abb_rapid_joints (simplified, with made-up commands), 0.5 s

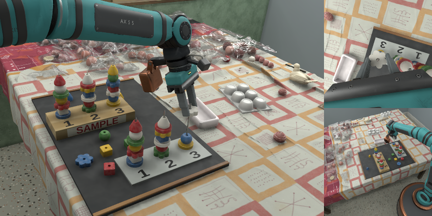R joints -26 8 98 -21 69 -99, 710 241 150, 23 -25 -94, -74 -67 0, 42. Camera 337 -487 636, 31 80 -52, 94 -33 7
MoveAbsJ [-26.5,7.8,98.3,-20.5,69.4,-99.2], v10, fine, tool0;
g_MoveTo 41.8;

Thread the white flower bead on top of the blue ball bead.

MoveAbsJ [-26.5,9.9,104.3,-22.0,62.0,-95.9], v200, fine, tool0;
g_MoveTo 52.8;
